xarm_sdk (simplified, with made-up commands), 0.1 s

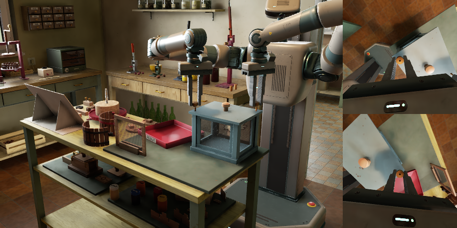R 578 -117 226, 0 0 -100, 75 -66 0, 24. L 424 78 225, 0 0 -100, 91 -42 0, 26. Base. Camera 1662 681 611, -72 -62 -31, -65 76 -1
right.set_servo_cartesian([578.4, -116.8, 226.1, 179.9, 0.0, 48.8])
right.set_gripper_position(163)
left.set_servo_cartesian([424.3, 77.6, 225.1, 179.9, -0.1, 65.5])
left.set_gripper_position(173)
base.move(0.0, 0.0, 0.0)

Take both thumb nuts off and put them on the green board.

right.set_servo_cartesian([615.7, -134.0, 233.1, 180.0, 0.1, 43.7])
right.set_gripper_position(96)
left.set_servo_cartesian([469.9, 77.4, 237.3, 179.9, -0.1, 65.1])
left.set_gripper_position(96)
base.move(0.0, 0.1, 0.0)
